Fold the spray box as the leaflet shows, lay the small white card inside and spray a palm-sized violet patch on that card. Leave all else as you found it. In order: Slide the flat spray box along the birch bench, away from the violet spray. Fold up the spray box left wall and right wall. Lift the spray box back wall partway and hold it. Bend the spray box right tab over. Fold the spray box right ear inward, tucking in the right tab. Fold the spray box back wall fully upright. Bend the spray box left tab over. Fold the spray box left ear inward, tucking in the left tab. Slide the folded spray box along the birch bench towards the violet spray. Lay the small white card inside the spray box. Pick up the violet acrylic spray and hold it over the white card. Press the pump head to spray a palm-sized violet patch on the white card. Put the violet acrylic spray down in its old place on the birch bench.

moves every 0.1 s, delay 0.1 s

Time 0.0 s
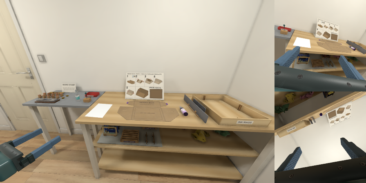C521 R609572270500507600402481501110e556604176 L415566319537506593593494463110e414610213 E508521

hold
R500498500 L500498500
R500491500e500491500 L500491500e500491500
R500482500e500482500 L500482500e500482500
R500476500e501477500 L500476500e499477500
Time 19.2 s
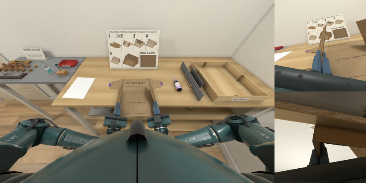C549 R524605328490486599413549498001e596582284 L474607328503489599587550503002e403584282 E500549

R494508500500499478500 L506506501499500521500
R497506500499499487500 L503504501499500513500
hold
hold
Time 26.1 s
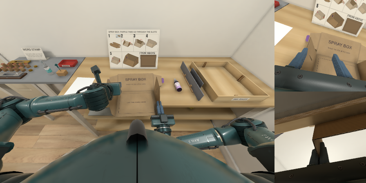C549 R530603328497485599400500497001e601582279 L469580342497562579599493509070e399565294 E500549

L516499527481484481500
R500501500499500499500 L517499527481484481500
L517499527482483480500
R500501500 L515501525483482481500
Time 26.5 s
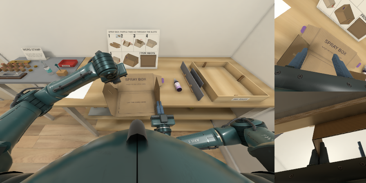C549 R530603328497486599400501497001e601582279 L476579353501582558589473536070e411566302 E500549

L514504524484481482500
L512508523485479484500
L511512522485478485500
L510514521486477485500
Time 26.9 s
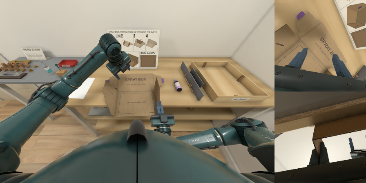C549 R530603328497485599400501497001e601582279 L481582363509592538566466567070e423567306 E500549

L510514520486477485500
L510514520486477485500
L510513521486477485500
L510513521486477485500
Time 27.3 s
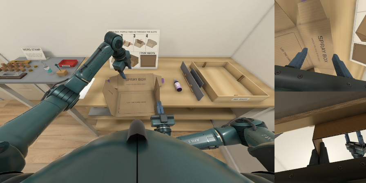C549 R530603328497485599400501497001e601582279 L486587372520596522532472591070e433566308 E500549

L510513520486478486500
L508516516488483489500
L506521512490488493500
L502527507491493496500
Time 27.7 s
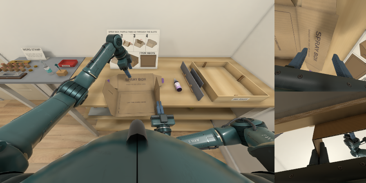C549 R530603328497485599400501497001e601582279 L490594379532594510501489599070e440563310 E500549

L501529503493498498500
L499525502495500500500
L500518501496500500500
L500508501
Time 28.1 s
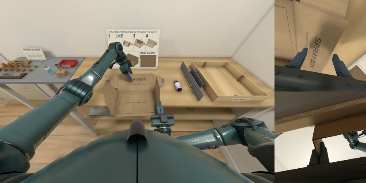C549 R530603328497485599400501497001e601582279 L490604381534594502497499600070e445562310 E500549

L500503500
hold
hold
hold
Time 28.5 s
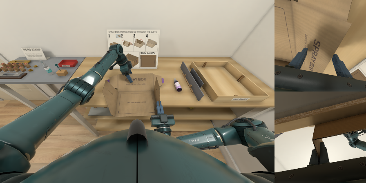C549 R530603328497485599400501497001e601582279 L490606381534594501497500600070e445562310 E500549

L500497496500500500460
L501494490500500500460
L501490482500500500460
L500487476500500500460
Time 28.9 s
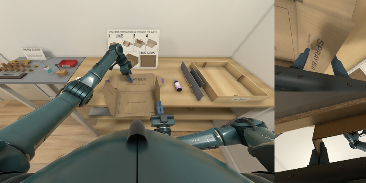C549 R530603328496486599400501497001e601582279 L490602378534594503497498600052e442565309 E500549

L502489471499501500460
L503493468497501500460
L503493470497501500467
R500501503 L502490473
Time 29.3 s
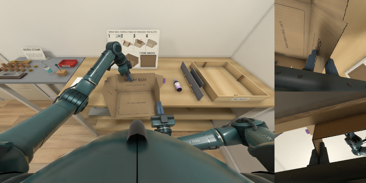C549 R530603328496485599400501496001e601582279 L491597366534594502497499600017e436573305 E500549

L501490480
L500492486e491503497
L499494494
hold
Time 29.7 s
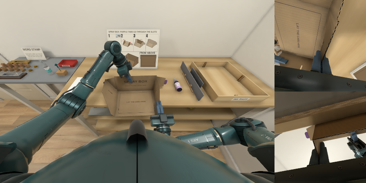C549 R530603328496484599400501496001e601582279 L491594359534594501497500600002e433574303 E500549

hold
L500499501501500499500
R501501501497501500528
R501496504492501500500
R501487509486500499500 L500499500
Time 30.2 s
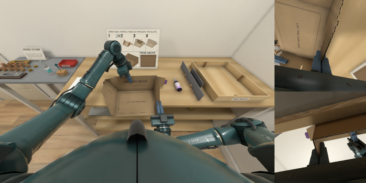C549 R530603329497486599400501497007e601581279 L491593359534594501497500600002e433574303 E500549

R501477515479500499500
R500471519473500499500e514470514
R499469519472499499500
R500470517472499499500
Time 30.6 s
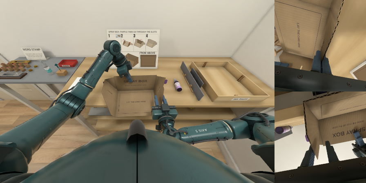C549 R530593335497517598400501497029e607570284 L491593359534594501497500600002e433575303 E500549

R501472516472500500500e503472517
R502474516473501501500 Le495498501
R506480516474505506500 L500501500
R511487517475510511500 L500502500501500500500e493497500
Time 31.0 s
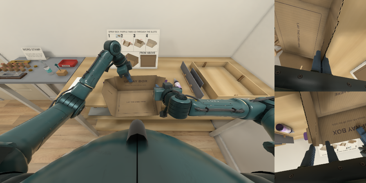C549 R531581342497553585400498498029e607559291 L491593359534594501497500600002e432574304 E500549

R514494518477515515500 L500503500e493499499
R515497519478517516500 L500503500501500500500
R515498519478518516500 L500503500501500500500
R516497518479518517500 L500502499
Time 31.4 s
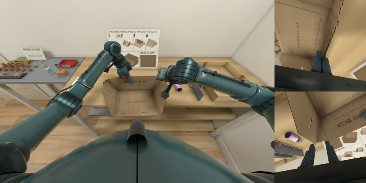C549 R537578350498578563405480523029e607555293 L491594359534594502497499600002e430574303 E500549

R515499517480518516500
R513500516480519515500 L500501500
R510503513481521514500
R509507509483524512500
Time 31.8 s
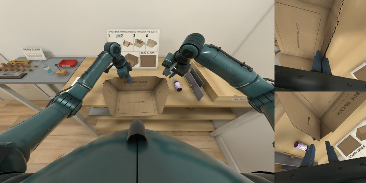C549 R543577357492592539422470554029e604554295 L491595359534594502497499600002e430574303 E500549

R508510506483525510500
R507510506483525510500
R506509506483525510500
R505509506484525510500
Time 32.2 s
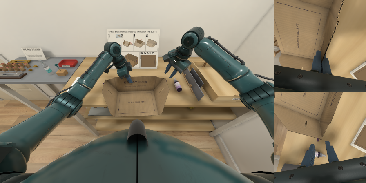C549 R546581360487597518452477585029e600556298 L491595359534594502497499600002e430574303 E500549

R505510506484526509500
R505510507484525509500
R504514505487520507500
R502521503491514504500
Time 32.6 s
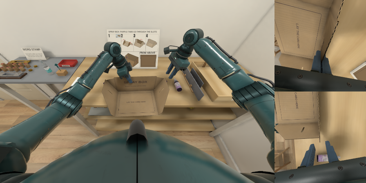C549 R548585363477597502488495599029e596557300 L491595359534594502497499600002e430574303 E500549

R501528502495507500500
R500532501498503497500
R499529500500500496500
R499523499501500497500
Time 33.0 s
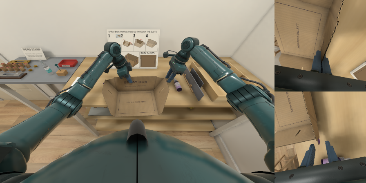C549 R549597363477597498498502600029e594562299 L491595359534594502497499600002e430574303 E500549

R499513500
R500505500
hold
hold
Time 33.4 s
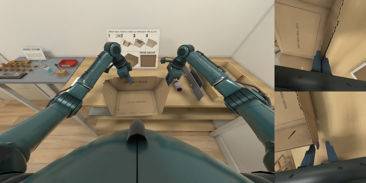C549 R548602363479598498497501600029e594563299 L491595359534594502497499600002e430574303 E500549

R500500501500499500470
R500500502501498500500
R500500502501498500500
R500500501500500500500
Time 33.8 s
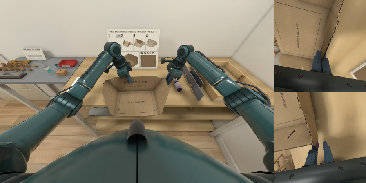C549 R548602364479598499495500600007e594563299 L491595359534594502497499600002e430574303 E500549

R500500499500506500500
R500500498500513500500
R500500497500523500500
R499500496499530500500
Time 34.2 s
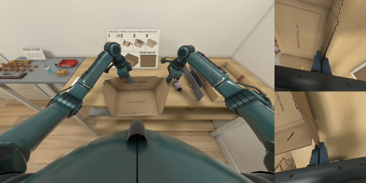C549 R548602363479598503514500599001e595565297 L491595359534594502497499600002e430574303 E500549

R499500496499533500500
R498500496499534499500
R498500496499534499500
R497500496499534500500
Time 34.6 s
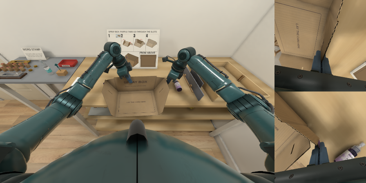C549 R548602361483598512558500581001e597568294 L491595359534594502497499600002e430574303 E500549

R497500497499534500500e500504497
R497500498499534500500
R497500498499534500500
R497501498499534500500
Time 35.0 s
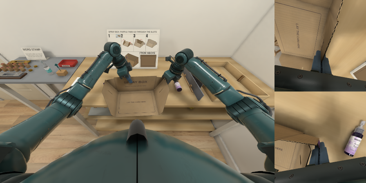C549 R546602360490598519590500544001e596570293 L491595359534594502497499600002e430574303 E500549

R497500498499534500500
R496500499499534500500
R496500500499534500500
R497500500499533500500
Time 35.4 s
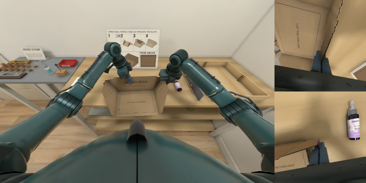C549 R544602360500598522600501496001e591573295 L491595359534594502497499600002e430574303 E500549

R498500500499527500500
R499500500499519500500
R500501500499510500500
hold
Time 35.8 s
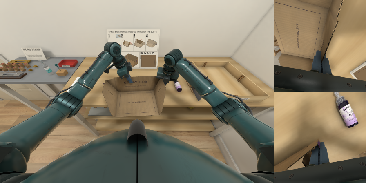C549 R543602360507598520595500468001e587575296 L491595359534594502497499600002e430574303 E500549

hold
R501500500
R501500500499499500513
R502500500499494500500
R501500500500487501500
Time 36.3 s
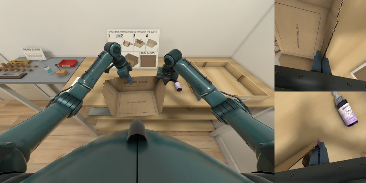C549 R544602360507598520595500468009e587574296 L491595359534594502497499600002e430574303 E500549

R502500500500478501500
R503500500500472500497
R504500500500469500500
R504500499500469500500
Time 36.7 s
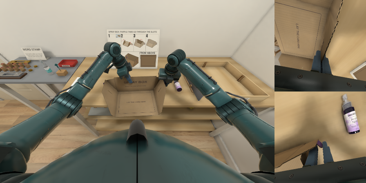C549 R545602360499598521600500501011e592573294 L491595359534594502497499600002e430574303 E500549

R506500498500469500500
R507500497500468500500
R509500495500467500500
R511500495499466500503
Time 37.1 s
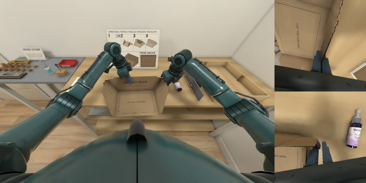C549 R548602359490598519589500545011e598570292 L491595359534594502497499600002e430574303 E500549

R510499499498466499500
R509499503498467497500
R507499506498467496500
R506499507497466495500
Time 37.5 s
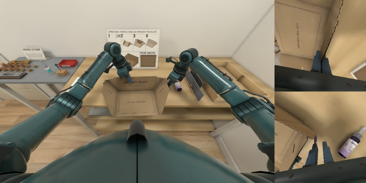C549 R552602359486598510558500582014e599566293 L491595359534594502497499600002e430574303 E500549

R503499509498466495500
R501498510499467494500
R498499509499471494500
R495499507499476494500
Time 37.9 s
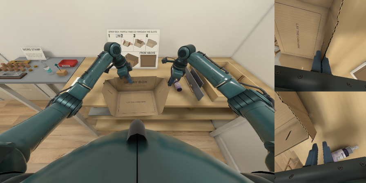C549 R553601363491600501513500599014e594562299 L491595359534594502497499600002e430574303 E500549

R490499504500486496500
R486499501501494497500
R484500499500499497500
R483500499500500497500
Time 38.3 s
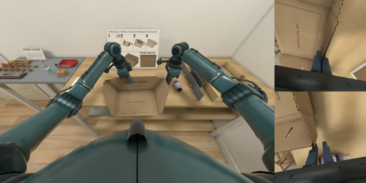C549 R548601364497600500495500600014e590560302 L491595359534594502497499600002e430574303 E500549

R486500500500500498500
R489500500
R494500500
hold
